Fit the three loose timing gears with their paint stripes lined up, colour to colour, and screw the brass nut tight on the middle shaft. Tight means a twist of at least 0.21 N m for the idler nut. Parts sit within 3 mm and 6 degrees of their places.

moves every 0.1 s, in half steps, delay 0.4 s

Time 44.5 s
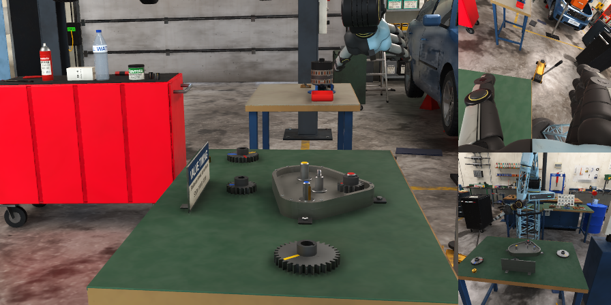C515 R597544651528547584595473483152t500408676i530590678m500590678r470590678e579397573

hold
R500504500
R500518500e500518500
R500536500e500536500
R500550500e497550500
R500552500e494552501
R500550500e496550499
R501546498e498546499
R501542498e500542500
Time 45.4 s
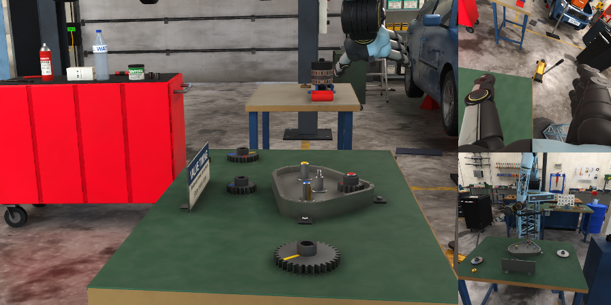C515 R597550651528547584595473483152t500408676i530590678m500590678r470590678e578404573

R500538500e502538501
R500528500e510528500
Re511512499
hold
hold
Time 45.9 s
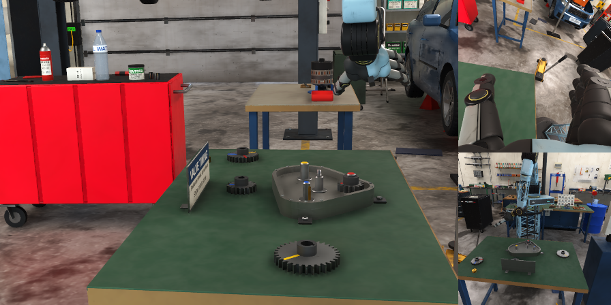C515 R597562651528547584595473483152t500408676i530590678m500590678r470590678e578416573

R499502502
hold
Ri500501500r500501500
Ri500508497r500508497
Ri500517491r500517491
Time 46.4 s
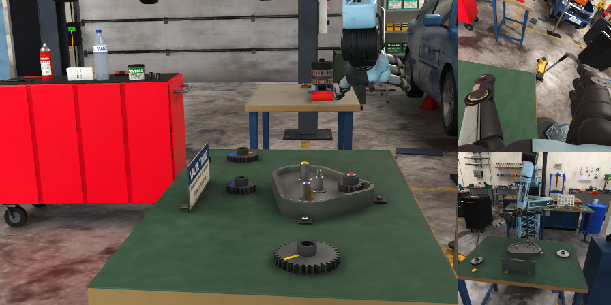C515 R597564651528547584595473483152t500408676i530590678m500590678r470590678e579417572

Ri500528483r500528483
hold
Ri500515488r500515488
Ri500508493r500508493
hold
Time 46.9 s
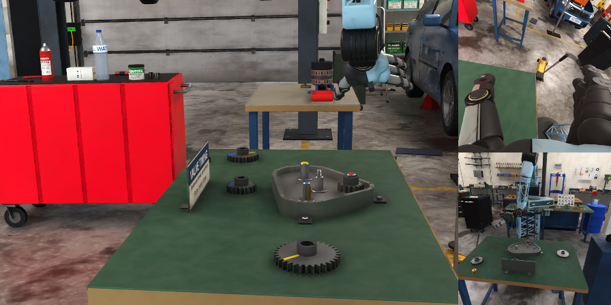C515 R597564651528547584595473483152t500408676i530602673m500590678r470602673e579417573

hold
R486506502498498503500t500503500m500498500
R471514505496496509500t500506500m500494500
R456520509492496514500t500508500m500491500
R447524510489494517500t500510500m500491500
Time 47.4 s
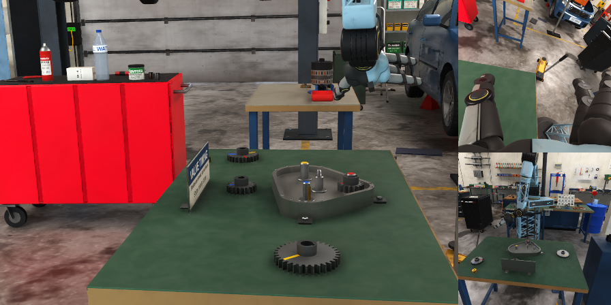C515 R597564651528547584595473483152t500407676i530625657m500590678r470625657e579417573

R436528509487492520500t500510499m500491499
R427532510487490523500t500509499m500490499
R419534511486490525500t500507500m500490500
R413534512482490527500t500506500m500490500
R409532511479490527500t500506500m500489500
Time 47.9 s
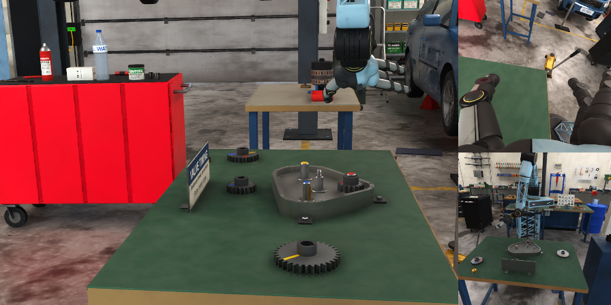C515 R586569653519556581598483489134t500420676i530625657m500577678r470625657e580417575

R408528508479490527500t500507500m500489500
R405526506478488526500t500508499m500489500
R405524506476488525500t500508499m500489500
R407520507476490525500t500508500m500489500
R405516506473490525500t500509500m500489500
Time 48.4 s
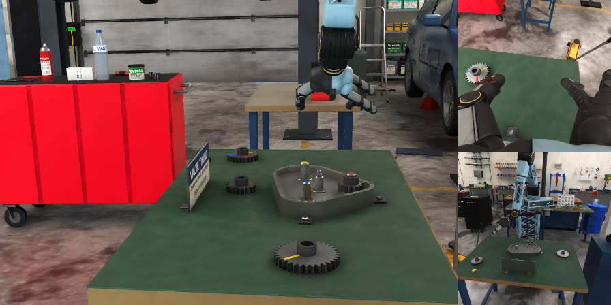C515 R565577656501567574600502496110t500429676i530625657m500562678r470625657e580418581

R402512506472488524500t500509500m500488500
R404506510469488521500t500510500m500495500
R412500516468488519500t500509500m500495500
R419494521468490516500t500509500
R429488527469490511500t500510500
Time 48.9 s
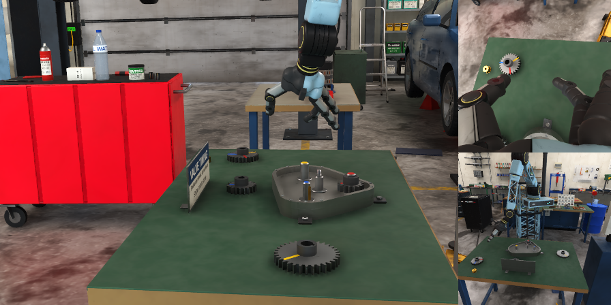C515 R541583657480579558597523502082t500440676i530625657m500546678r470625657e583418593

R439484534470490507500t500502500i500499501m500496500r500499501
R459480547474494501500t500511499i500495504m500481496r500495504
R479478557481498495500t500502500i500499500m500499500r500499500
R490478556486498492500t500504500i500501499m500505501r500501499
R496482555487500490500
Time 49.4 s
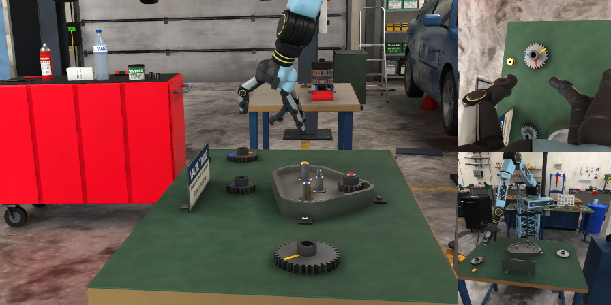C515 R518582662466588532593536501062t500454676i530625657m500539678r470625657e589419610

R498492549490502487500t500502500
R494504541491502486500
R487522527489500481500
R479538521487500477500
R473554515484500475500
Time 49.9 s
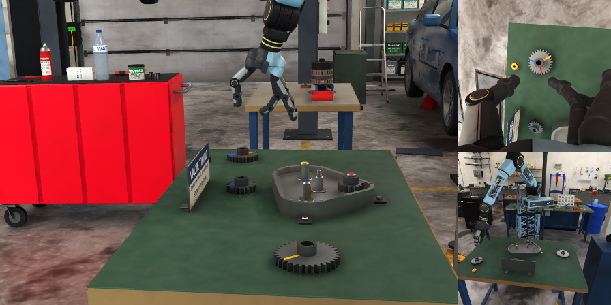C515 R516578675471594520595530497056t500458676i530624657m500537678r470624657e583423604

R470562510484500475500
R476560509486500479500
R481554508488500483500
R489546504493500490500
R496538502
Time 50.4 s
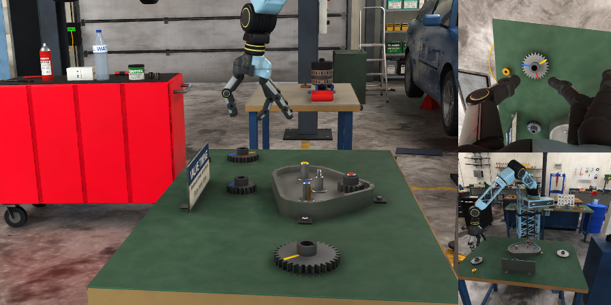C515 R511586680489599508599511494056t500459676i530625657m500538678r470625657e571442600

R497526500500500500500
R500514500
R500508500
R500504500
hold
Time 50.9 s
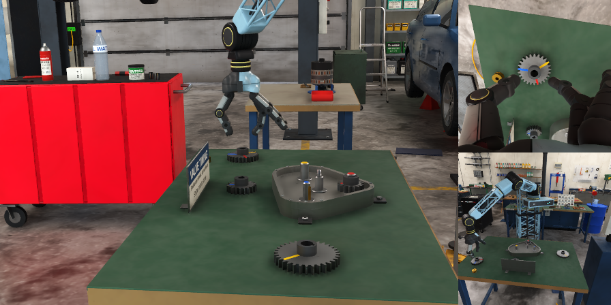C515 R508599682500600500600500494056t500459676i530624657m500538678r470624657e565463605

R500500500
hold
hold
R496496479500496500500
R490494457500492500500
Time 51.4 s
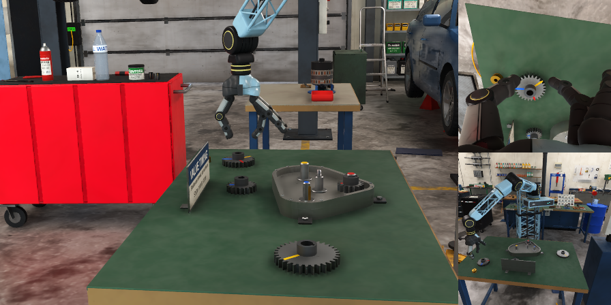C515 R508601682500600500600500494056t500459676i530624657m500538678r470624657e565465606

R484490435500490500500
R485492431500490500500
R489500446500492500500
R494510468498494499500
R498514486
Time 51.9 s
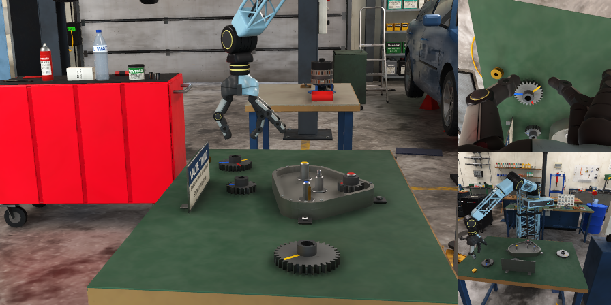C515 R506600674500600500600500498056t500459676i530624657m500538678r470624657e564462601

R498510496
R500506500
R500504500
hold
hold
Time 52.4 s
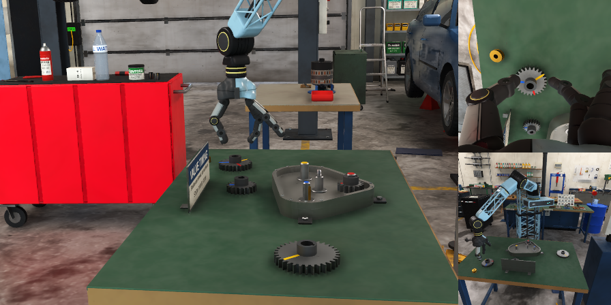C515 R505601667500600500600500502056t500459676i530624657m500538678r470624657e563460596

R501500498
hold
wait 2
R498496486500498500500
R495492474
R490490460502496501500
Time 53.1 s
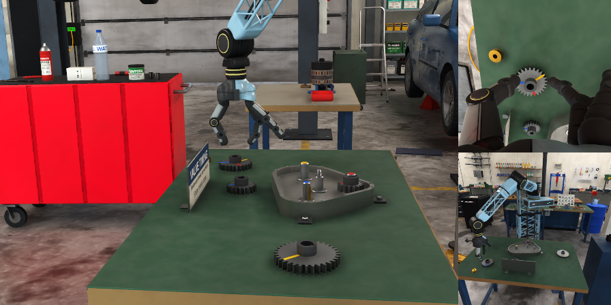C515 R504602666500600500600500502056t500459676i530624657m500538678r470624657e563461597

R492490458502496501500
R496498466500496500500
R496502479
R499508492
R500510497
R501508498
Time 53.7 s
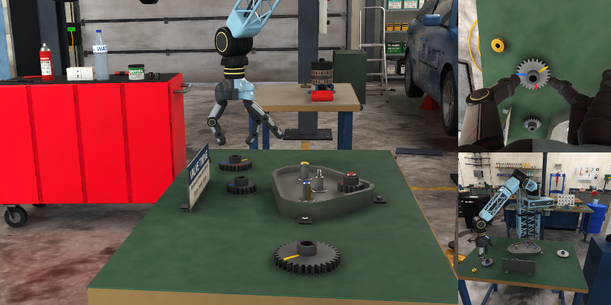C515 R503600659500600500600500505056t500459676i530624657m500538678r470624657e562457591

R500504500
R500502500
hold
hold
hold
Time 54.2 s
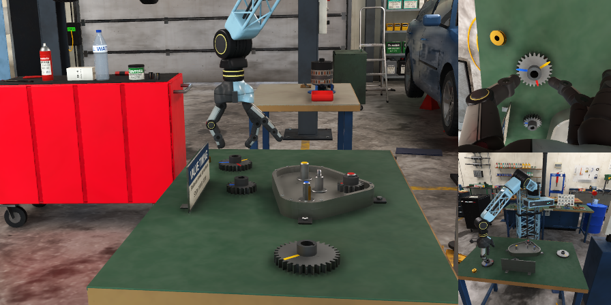C515 R503602657500600500600500506056t500459676i530624657m500538678r470624657e562459590

R498516499t500503500m500496500
R498534499t500505500m500495500
R498544499500498500500m500495500
R500538500t500505500m500496500
R503528500t500503500m500496499
R503522500t500509498i500495504m500486496r500495504
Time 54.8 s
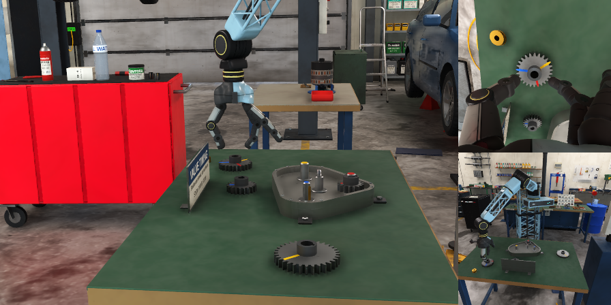C515 R502604657500600500600500506053t500460676i530624657m500536678r470624657e561461591

Rt500502500i500501500m500499500r500501500
Rm500503501
Rm500505502
Rm500504501
Rt500500501m500501501
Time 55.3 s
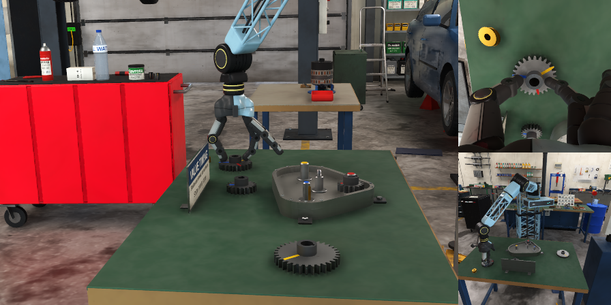C515 R502612657500600500600500507036t500467675i530622659m500527677r470622659e561466592

Rt500504501m500496501
R500500500t500507500m500493500
Rt500511500m500489500
Rm500499500
Rt500510496i500497503m500484494r500497503
Rt500519491i500493506m500467485r500493506
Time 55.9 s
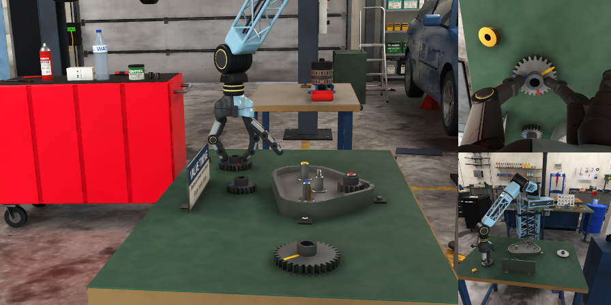C515 R502612657500600500600500507036t500469676i530625657m500528678r470625657e561466592

R501500498t500527487i500493506m500455476r500493506
R500496500i500492506m500457478r500492506
R500490500t500528488i500492506m500457478r500492506
R500482500i500492506r500492506
R500462500i500492505r500492505
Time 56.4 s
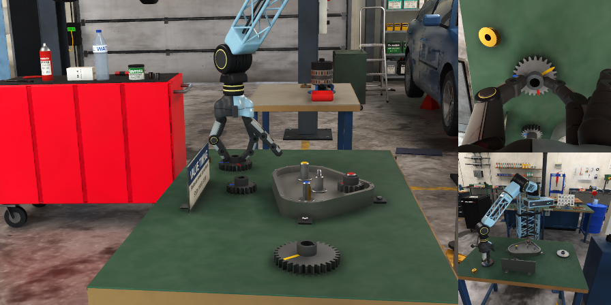C515 R502612657500600500600500507028t500473675i530621661m500525678r470621661e561466592

R500442500i500492505r500492505
R501428498i500492505r500492505
R505420494i500492505r500492505
R509420484500494500500
R520428470500488500500
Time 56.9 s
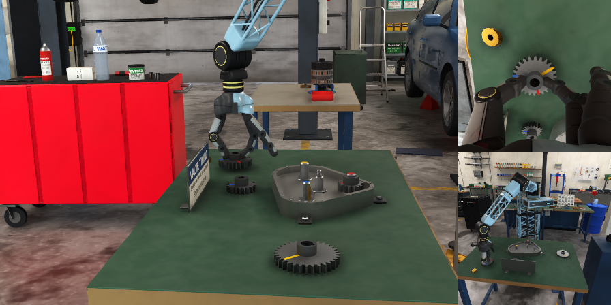C515 R502607657500600500600500507028t500474675i530607670m500525678r470607670e561462591

R535448444500478500500
R550464422501470498500
R563480402500462497500
R569488397500458497500
R571494393498456499500
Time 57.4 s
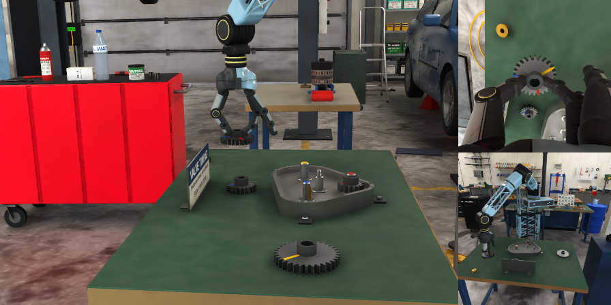C515 R505591653499600500599501512028t500474675i530600675m500525678r470600675e564449587

R570494392498456499500
R571494391498456499500
R571494391498456499500
R570494392500456497500e531450479
R570494392501456498500e531456476
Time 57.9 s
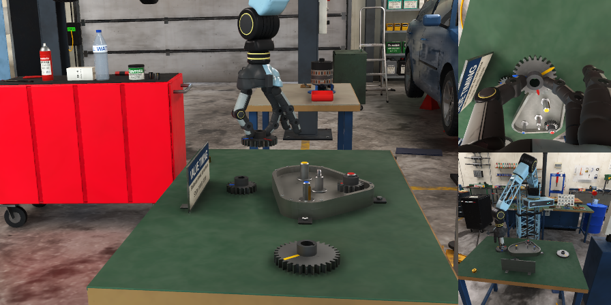C515 R521588628499600500589501546028t500474675i530599675m500525678r470599675e571430577

R570494392500456500500e531458476
R569494394498458499500
R562492406498464499500
R550494422498470499500
R537498445498478499500
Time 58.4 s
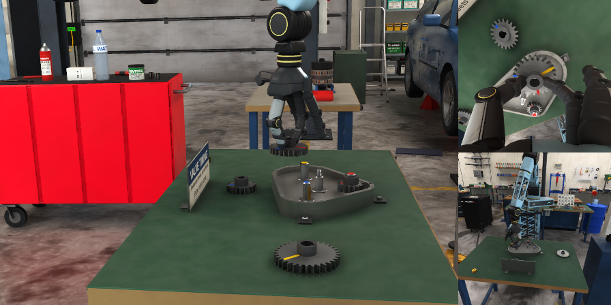C515 R540588597499600501561500579028t500474675i530599675m500525678r470599675e581414569

R523502467498486499500
R511506486
R504506495
hold
R500498500
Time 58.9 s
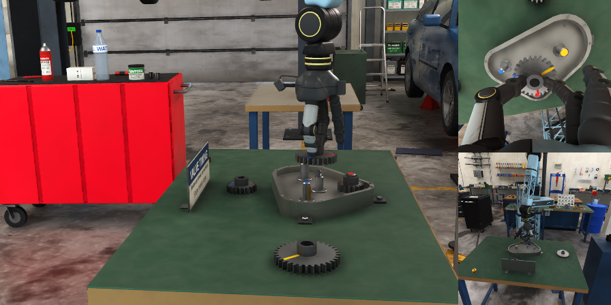C515 R552588580499600500541500591028t500474675i530599675m500525678r470599675e585409564

hold
hold
hold
hold
R502502494501498498500
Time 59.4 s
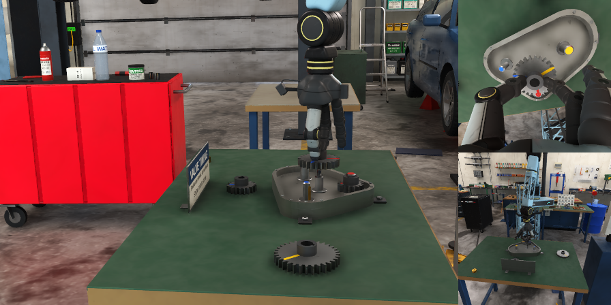C515 R552590579500600500540501592028t500474675i530599675m500525678r470599675e584410564

R501508488
R500512490501498498500
R498512496
R502518501
R500522500
R500524500
